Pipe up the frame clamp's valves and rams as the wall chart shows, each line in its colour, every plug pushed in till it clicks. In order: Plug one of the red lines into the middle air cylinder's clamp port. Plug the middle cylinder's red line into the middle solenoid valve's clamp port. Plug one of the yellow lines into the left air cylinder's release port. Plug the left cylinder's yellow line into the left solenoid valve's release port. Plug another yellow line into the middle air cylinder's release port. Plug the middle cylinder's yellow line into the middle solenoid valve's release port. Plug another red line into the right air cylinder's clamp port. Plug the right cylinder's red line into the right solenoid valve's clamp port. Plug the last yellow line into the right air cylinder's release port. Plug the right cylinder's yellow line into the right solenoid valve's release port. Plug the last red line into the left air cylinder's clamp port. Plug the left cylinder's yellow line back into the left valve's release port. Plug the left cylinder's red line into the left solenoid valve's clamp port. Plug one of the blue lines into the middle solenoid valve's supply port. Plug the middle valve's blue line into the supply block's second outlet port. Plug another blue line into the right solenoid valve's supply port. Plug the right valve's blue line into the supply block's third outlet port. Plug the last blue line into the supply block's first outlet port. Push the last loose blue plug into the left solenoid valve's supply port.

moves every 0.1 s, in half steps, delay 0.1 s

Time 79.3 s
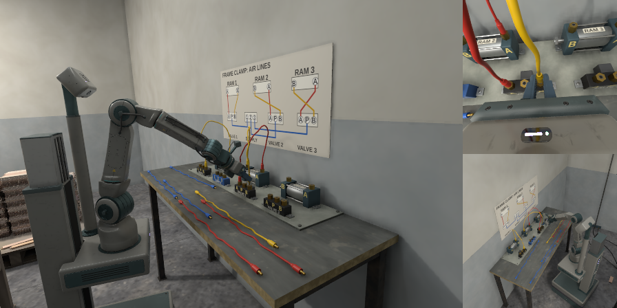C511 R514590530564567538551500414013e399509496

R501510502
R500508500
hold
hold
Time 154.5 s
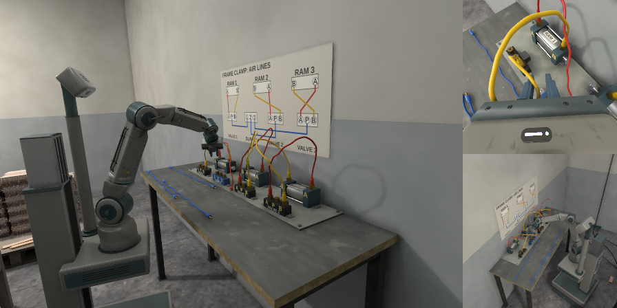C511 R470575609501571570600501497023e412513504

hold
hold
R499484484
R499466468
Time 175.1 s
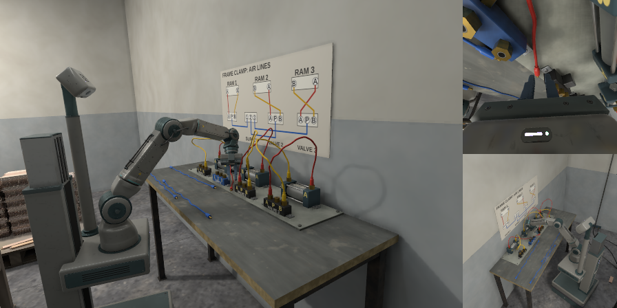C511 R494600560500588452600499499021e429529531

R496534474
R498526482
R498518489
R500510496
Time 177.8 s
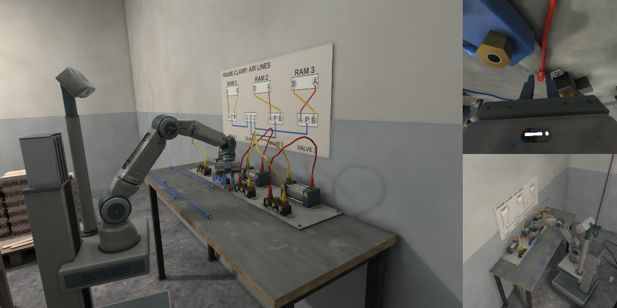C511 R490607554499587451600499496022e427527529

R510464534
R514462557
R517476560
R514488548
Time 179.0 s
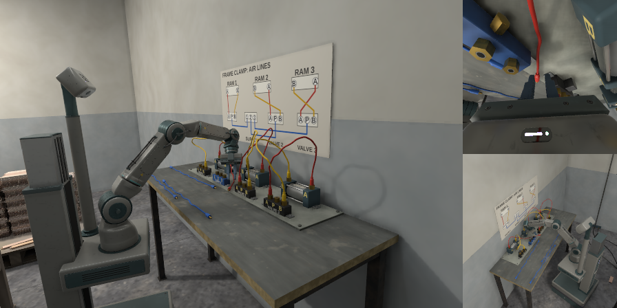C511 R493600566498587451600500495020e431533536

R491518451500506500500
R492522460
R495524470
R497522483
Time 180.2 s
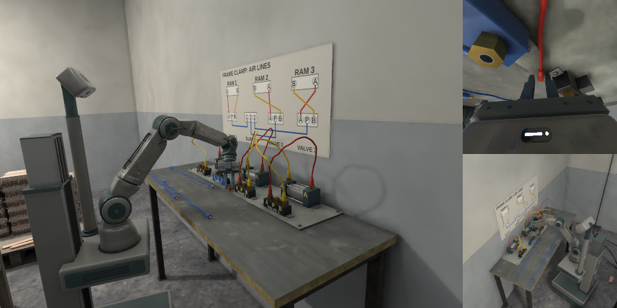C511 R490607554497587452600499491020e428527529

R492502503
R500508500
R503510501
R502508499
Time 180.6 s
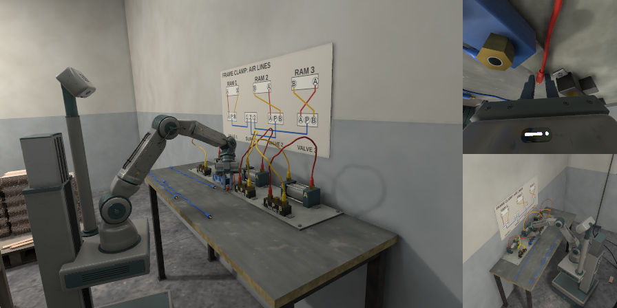C511 R488608554496587451600499491020e427526529

R502510499
R500512500
hold
hold
R500510500
R500508500
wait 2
R502508499501500502480
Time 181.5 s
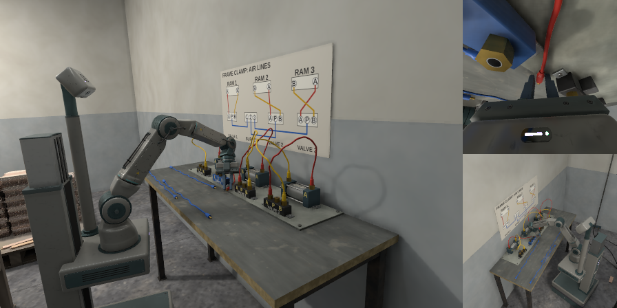C511 R488608554497587451600499491020e427527529

hold
R500508500
hold
hold
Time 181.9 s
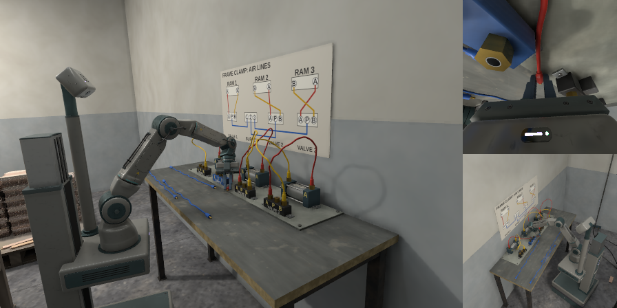C511 R488608554496587451600499491014e427527529

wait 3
R494480501
R487450501
R477416505502502496500
R470404512505504492500
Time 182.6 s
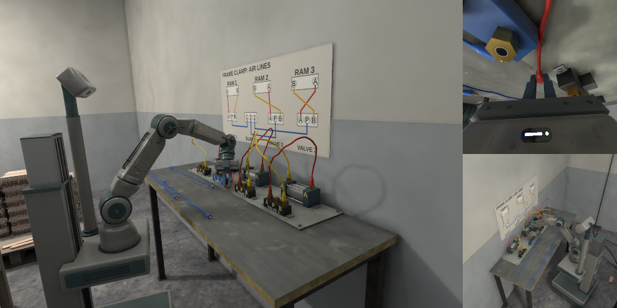C511 R487603554496587452600499491014e425525528

R462412526509508480500
R458430538514514470500
R455450549520516464500
R454468555523516465500
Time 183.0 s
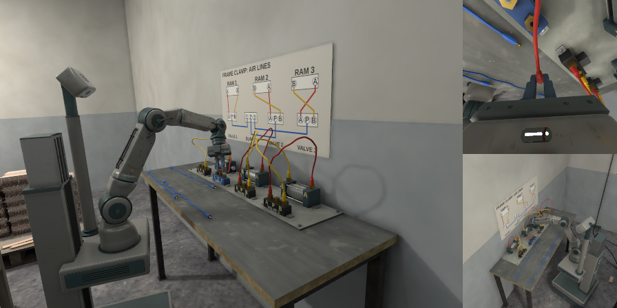C511 R479585559506590457598486485014e413517524

R453480560524516466500
R452486563526516467500
R453490565529516468500
R450490564529518468500
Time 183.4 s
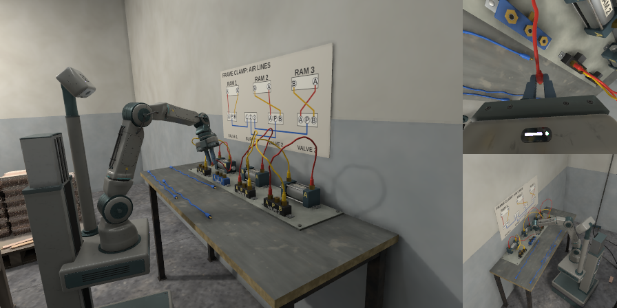C511 R469580572526592472589466469014e400512520

R451490566530518469500
R451490566531516471500
R453492565534514472500
R453496567535514473500
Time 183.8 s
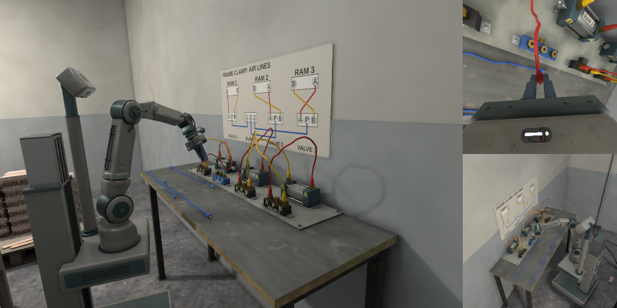C511 R459578586544589488574456449014e391509517

R454498569536514475500
R456502570537514477500
R456504570538514478500
R457508571539512480500
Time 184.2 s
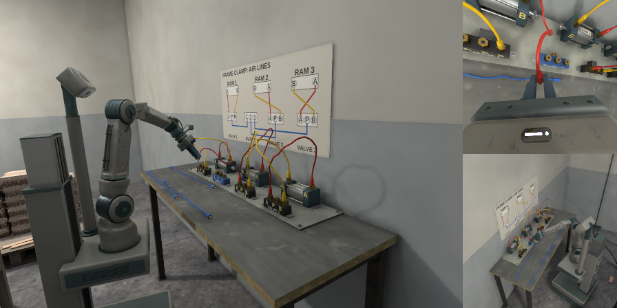C511 R449577601560580505559460430014e386508517

R457512571541510479500
R461514569542510481500
R462514571543510482500
R464512574543508485500
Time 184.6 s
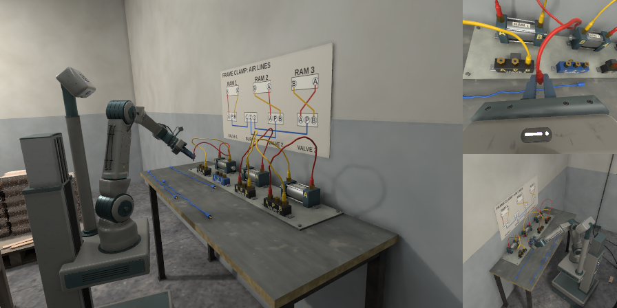C511 R439580616572566521548475416014e385509522

R475514581543504485500
R493516587539504487500
R528518582526502493500
R555516569512500497500
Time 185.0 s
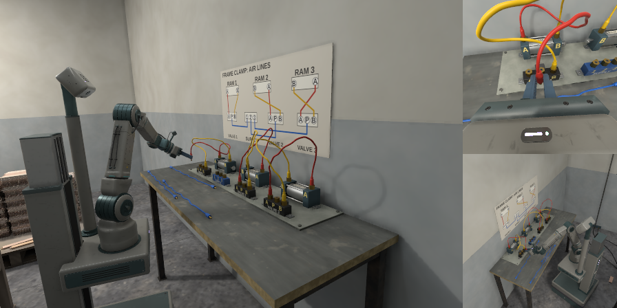C511 R434583634579550535542497409013e387514534

R564510545
R550506528
R528500511
R513500501
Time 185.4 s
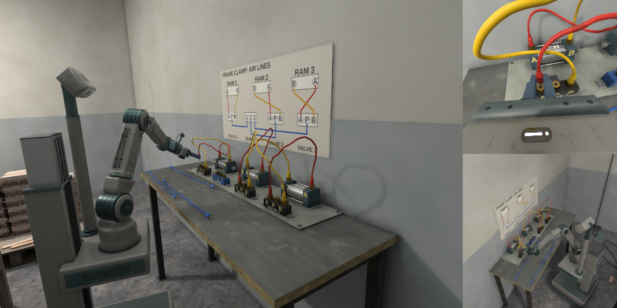C511 R445586645580547538542502409013e392519544

hold
hold
hold
R493510500
R486522500
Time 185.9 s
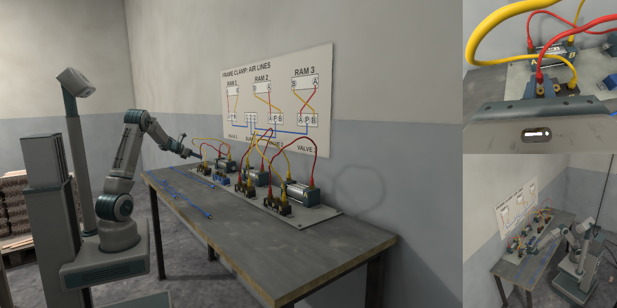C511 R446586645580547538542502409013e392519544

R488526500
R497522499
R502518499
R503514501
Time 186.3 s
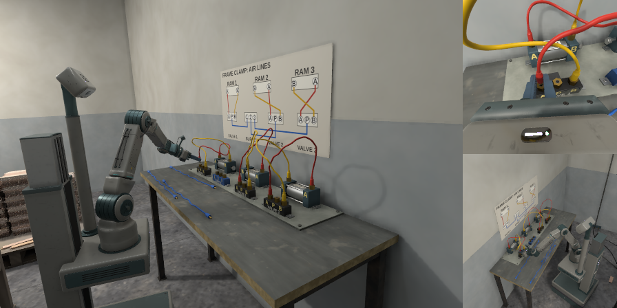C511 R444590645580547538542502409013e392520546

R503510501
R500508500
hold
R501506502
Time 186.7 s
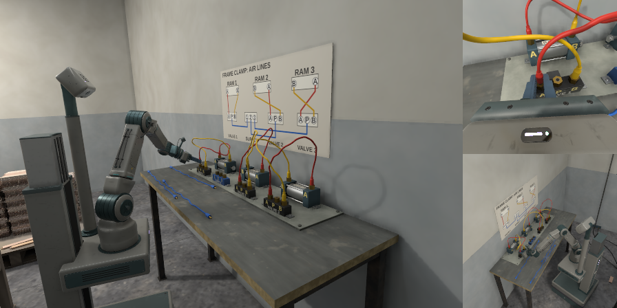C511 R445592645580546538542502409013e392521547

hold
hold
R501512502
R500520500
R500522500
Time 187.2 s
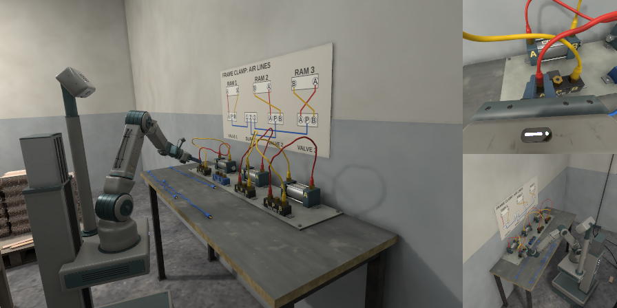C511 R445593645580546538542502409013e392521547

R501526502
R501528502
hold
R501522502
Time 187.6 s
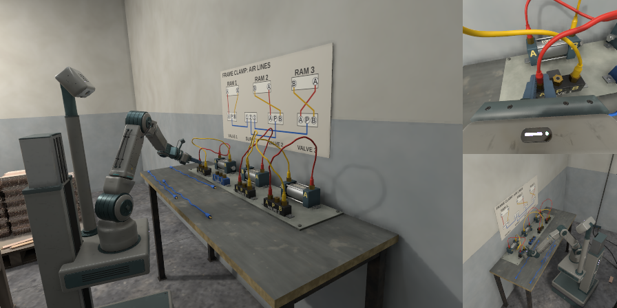C511 R444594645581544538542502409013e392521548

R501514502496500505500
R501508502
R501504502
hold
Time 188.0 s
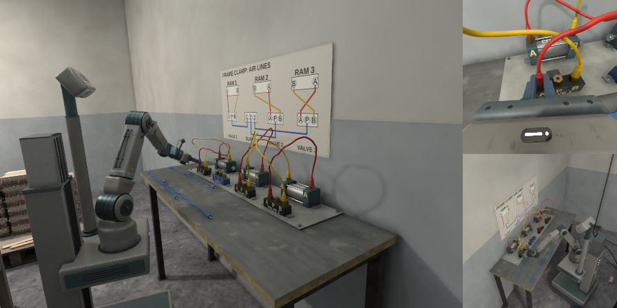C511 R445594645581545537541501409013e392521548

R500502500
hold
hold
R501504502499500503500
R501506502499500506500
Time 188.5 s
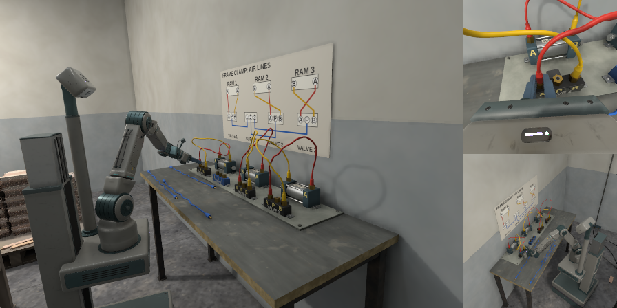C511 R445594645580546537541501409013e392521548

R501508502
R501512502
R501518502
R501524502
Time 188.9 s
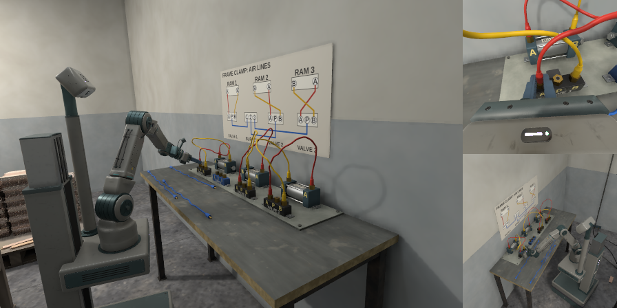C511 R445594645580547537541502409013e393521548

R501528502
R501528502
R501520502
R501512502
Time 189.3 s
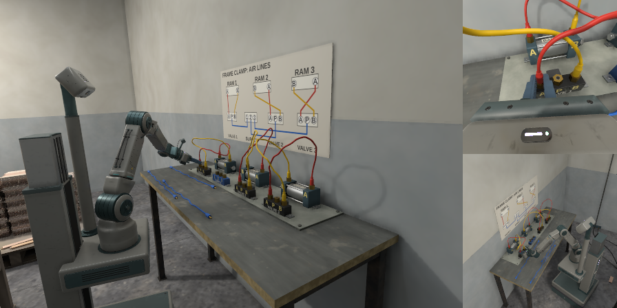C511 R445594645581546537541502409013e393521548

R501506502
R501500502
hold
hold
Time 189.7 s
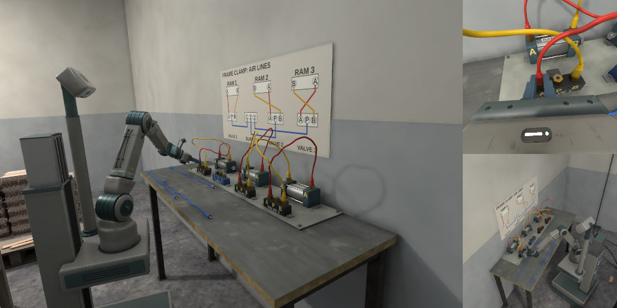C511 R445594645580548537541501409013e393521548

R501500502498500504500
R501502502
R500504500499498503500
R500508500
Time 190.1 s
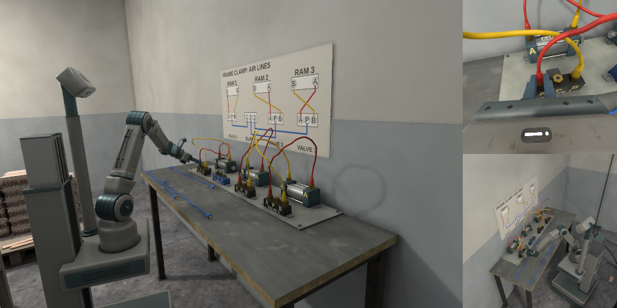C511 R445594645579550536541501409013e393521547

R500514500
R500522500
R500528500
R501530502
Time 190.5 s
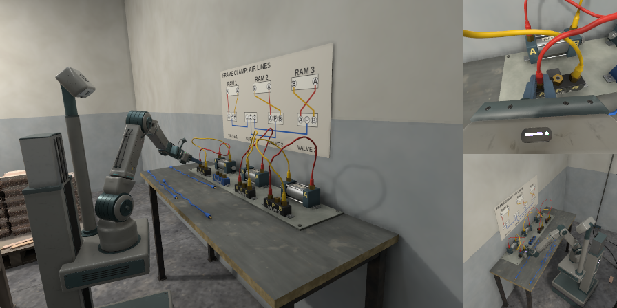C511 R445594645579549537542501409013e393521547

R503522501
R503512501
R500506500
R500500500
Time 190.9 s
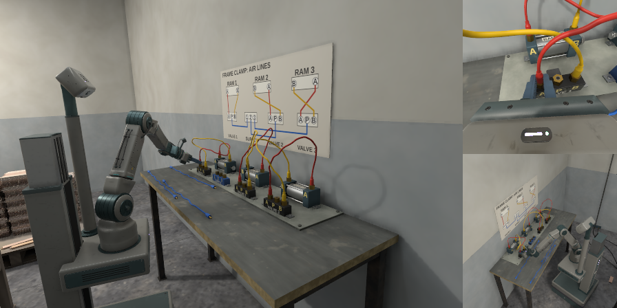C511 R445594645579549537542501409013e393521547

hold
hold
R500500500502500492500
R497500499505500485500
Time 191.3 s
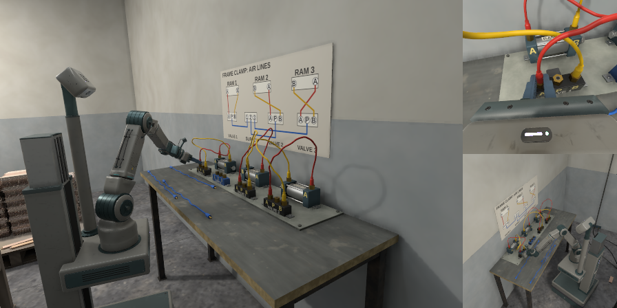C511 R445594645579550537542501409013e393521547

R498504501
R500508500501500497500
R500514500
R500520500
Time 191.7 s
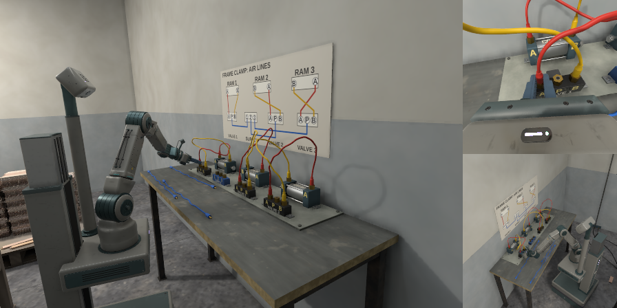C511 R444594645582544538542500409014e392522548

R500526500
R500530500
R500522500
R500510500
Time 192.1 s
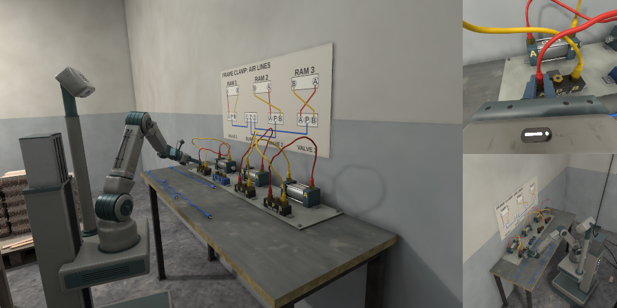C511 R444594645583542538541501409014e392522549

R500504500
R500500500
hold
hold
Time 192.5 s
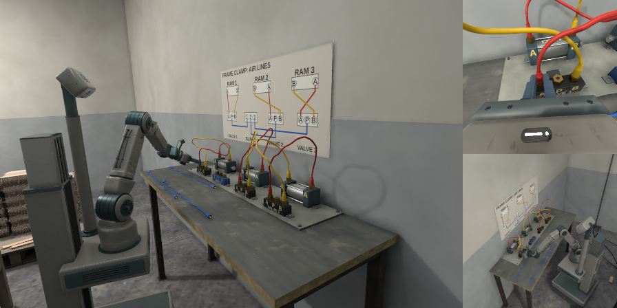C511 R445594645582544537542500409013e392522548

R500500500500500500510
R500500500500500500506
hold
hold
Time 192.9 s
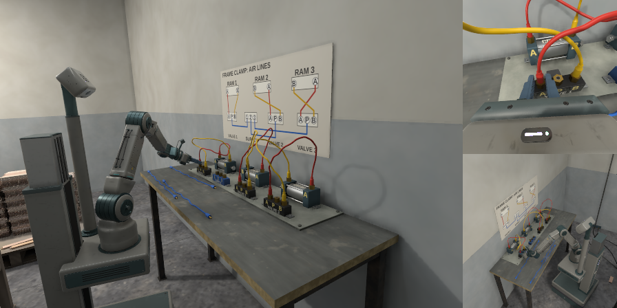C511 R444594645582544537542500409019e392522548

R500498500
hold
R500496500
R500492500
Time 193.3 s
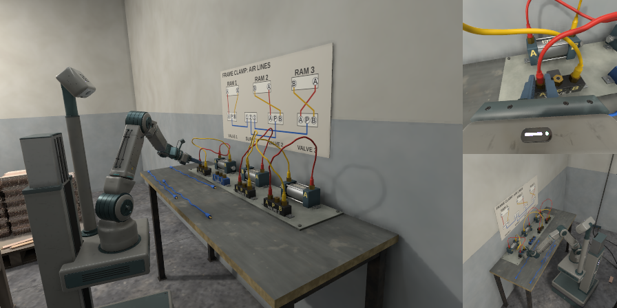C511 R444594645582544537542500409019e392521548

hold
hold
hold
R499498498500500500480
hold
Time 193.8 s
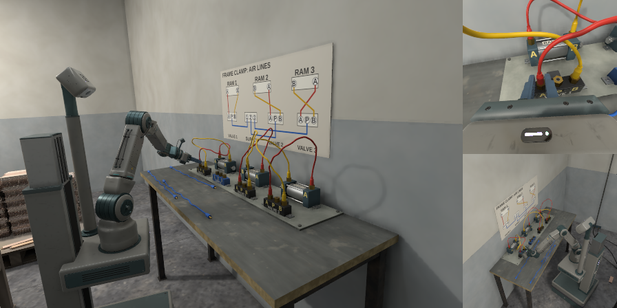C511 R444593645582544537542500409019e392521548

R500500500
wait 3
R500504500
R500508500
R500514500
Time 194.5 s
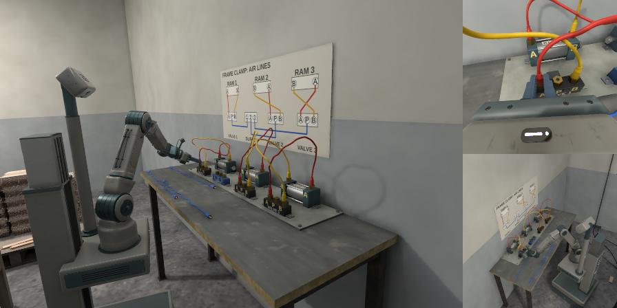C511 R444593645582544537541500409014e392521548

R500520500
R500524500498500501500
hold
R500518500
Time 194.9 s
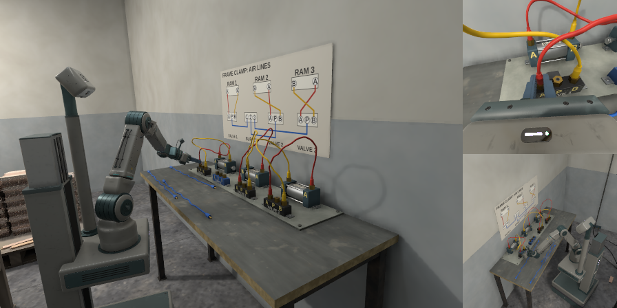C511 R444593645583542538541501409014e392521548

R500510500
R500504500
R500500500
hold
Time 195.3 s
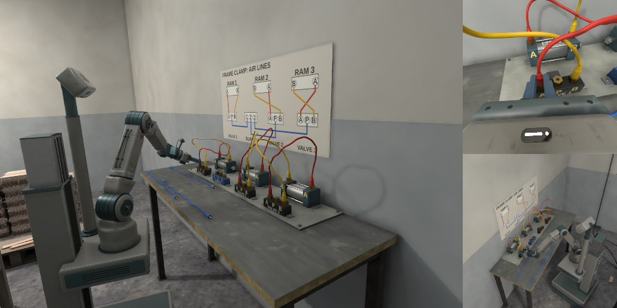C511 R444593645582543537541500409014e392521548

hold
R500500500499500503500
R503502501498500504500
R502504499
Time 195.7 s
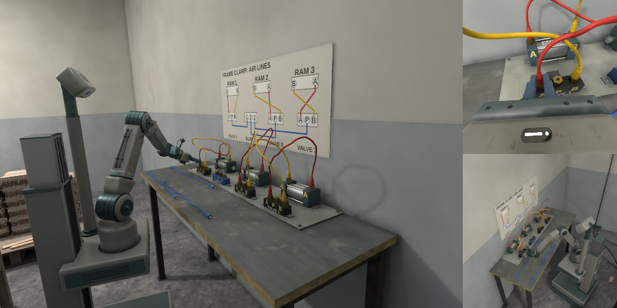C511 R445593645581545537541500409013e392521548

R500508500
R500514500
R500520500
R500524500
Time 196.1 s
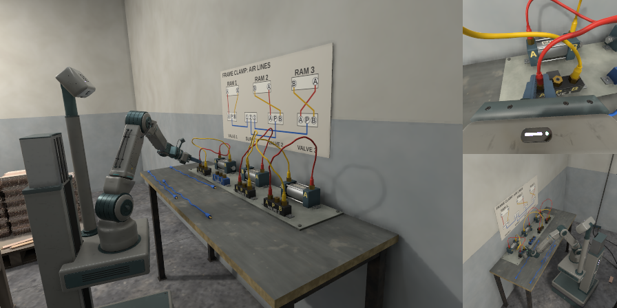C511 R444593645582544537541500409013e392521548

R501524502
R501514502
R501506502
R500500500
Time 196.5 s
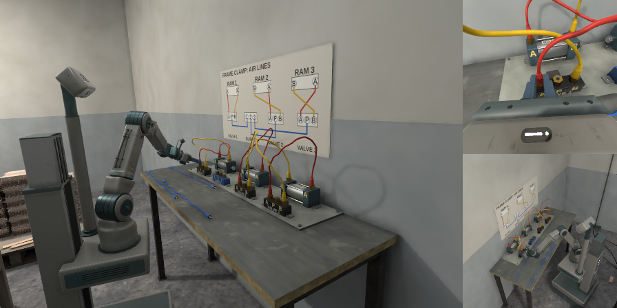C511 R444594645582544537541500409013e392522548

R502496499
hold
R500494500
R500494500500500500500
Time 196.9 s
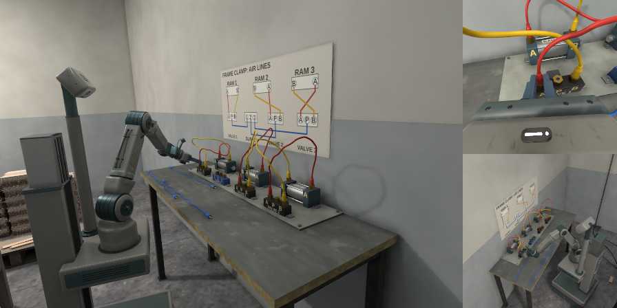C511 R445594645581546537541500409013e392521548

hold
hold
R500494500502500499510
hold
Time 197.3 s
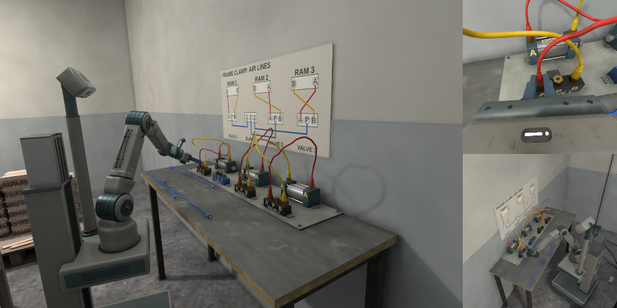C511 R445594645580547537541500409013e392521548

hold
hold
R496500498
R475488487
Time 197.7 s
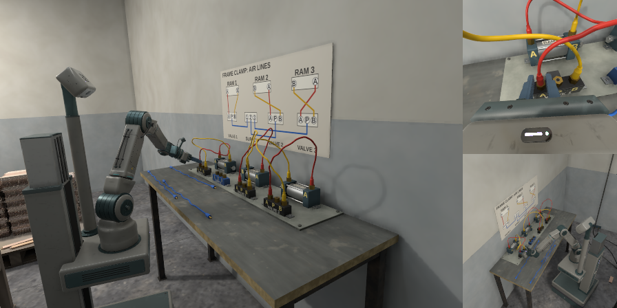C511 R445593645581546537541500409023e392521547

R447474476
R424460465494500499500
R415454459489498497500
R430460456473494495500
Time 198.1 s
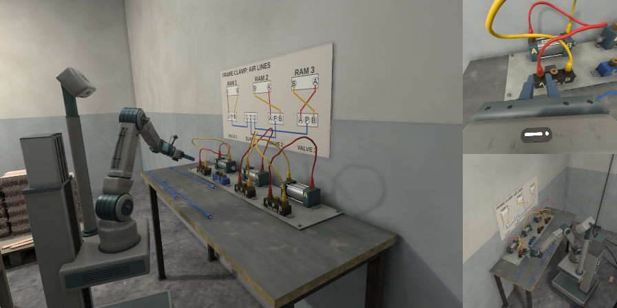C511 R432586640581546536542498409023e388517542

R455472455458490493500
R481484455451488493500
R498490452449488494500
R512496452449488494500
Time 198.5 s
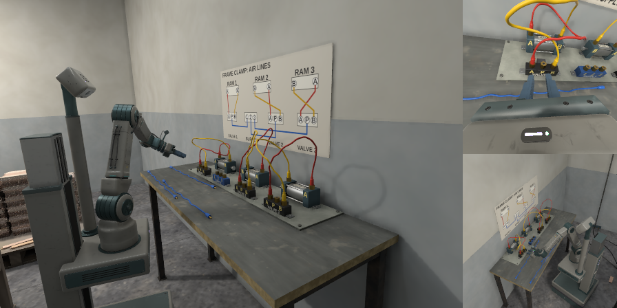C511 R424580630581552528548470418023e384513534

R520498452448488497500
R524500455450486499500
R527502457451484500500
R530504458451484500500
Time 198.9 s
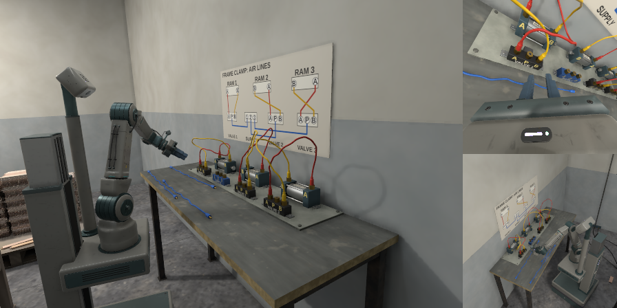C511 R428580620580558516555441441023e384512530

R530504458450484503500
R530506458451484505500
R531506459451482505500
R529506460452482506500
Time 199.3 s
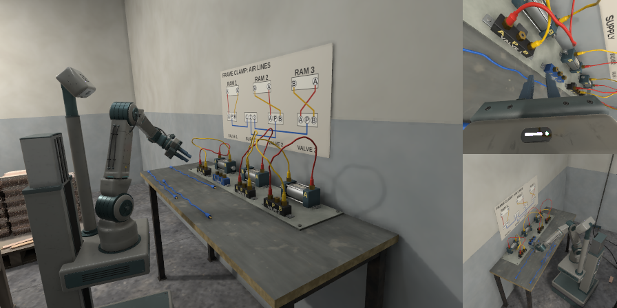C511 R435581611577563504562426473023e385511527

R529504460453482508500
R531506459453482511500
R531508462453480511500
R531510462454480513500
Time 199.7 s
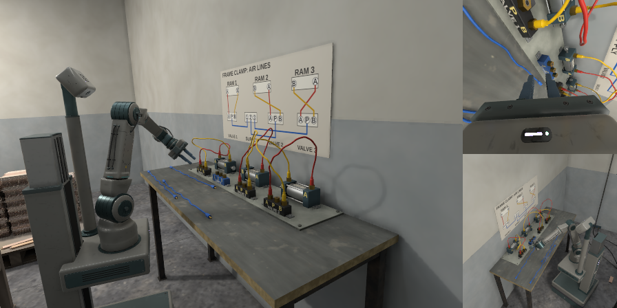C511 R442583602573567491568427509023e387511526

R529510460455480514500
R529512460456480516500
R528514461456480516500
R527518464455480519500
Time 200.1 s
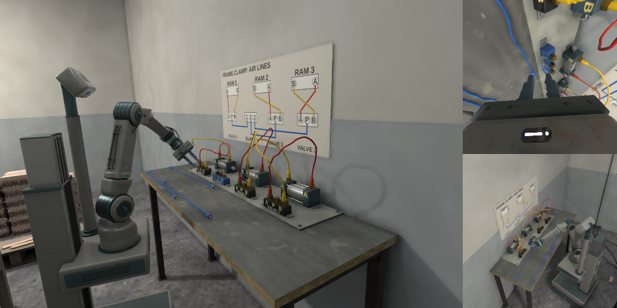C511 R448585594568570479571443542023e390511526

R527520464456480520500
R527522464459478521500
R524524466460478523500
R522530467462480522500
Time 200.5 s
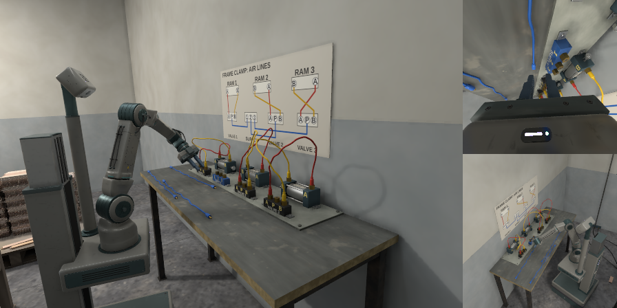C511 R454590586562571467568472567023e394512528

R521534470466482521500
R519536474475488516500
R516536480485492510500
R509524487493496504500
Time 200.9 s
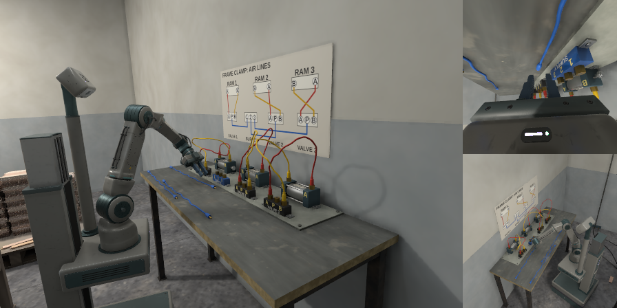C511 R458597580557570458562497579023e399514531

R504508495
hold
hold
R514508489
R528518478
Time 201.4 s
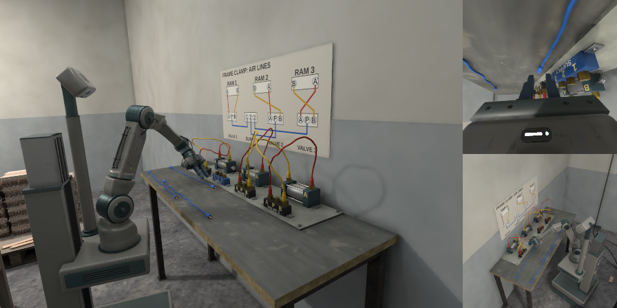C511 R459599579557570457561499579023e400515531

R539526471
R537528472500498500500
R530528476
R522528482
